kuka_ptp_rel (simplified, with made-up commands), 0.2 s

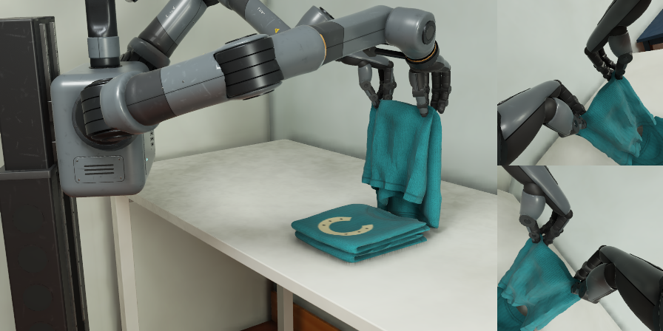R joints 97 55 -77 78 114 -49 -13, 714 -61 272, 13 17 -98, 59 78 21, 1, tips 19 35 124, 24 53 126, 6 52 126, -13 48 121. L joints 139 49 -125 109 78 -51 99, 644 42 272, 21 2 -98, -97 -14 -21, 0, tips 13 -37 123, 24 -53 126, 6 -55 127, -13 -48 121. Torso joints 532. Base. Camera 282 -1392 507, 4 97 -25, 100 -5 -3

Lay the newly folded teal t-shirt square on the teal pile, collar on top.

R: PTP_REL {A1 -1.18, A2 4.43, A3 -0.68, A4 6.56, A5 -0.59, A6 2.51, A7 1.75}
R: GRIP(0.0)
L: PTP_REL {A1 1.32, A2 -0.99, A3 -0.85, A4 3.31, A5 -2.19, A6 -0.44, A7 4.75}
L: GRIP(0.0)
